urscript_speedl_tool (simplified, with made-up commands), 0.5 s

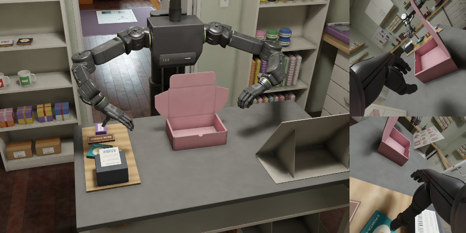R -228 841 1285, 2 100 0, 99 -2 -10, 81, tips 13 -23 96, 17 101 97, 3 102 98, -10 102 95, -24 99 77. L 325 810 1430, -30 94 -16, 83 34 44, 36, tips 12 -15 104, 18 -63 105, 3 -64 106, -11 -64 102, -23 -66 92. Base. Camera 975, 1 52 85, 100 -1 0

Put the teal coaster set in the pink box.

right: speedl(in_tool([-0.030, -0.123, 0.095, 0.00, -0.01, 0.07]), a=5)
right: rq_move(0)
right: set_thumb([0.000, 0.000, 0.000])
right: set_index([0.000, 0.004, -0.004])
right: set_middle([0.000, 0.002, 0.000])
right: set_ring([0.000, 0.000, 0.000])
right: set_little([0.000, 0.000, 0.000])
left: speedl(in_tool([0.000, 0.000, 0.000, 0.00, 0.00, 0.00]), a=5)
left: rq_move(141)
left: set_thumb([0.000, 0.000, 0.000])
left: set_index([0.000, 0.000, 0.000])
left: set_middle([0.000, 0.000, 0.000])
left: set_ring([0.000, 0.000, 0.000])
left: set_little([0.000, 0.000, 0.000])
set_base([0.000, 0.000, 0.000])
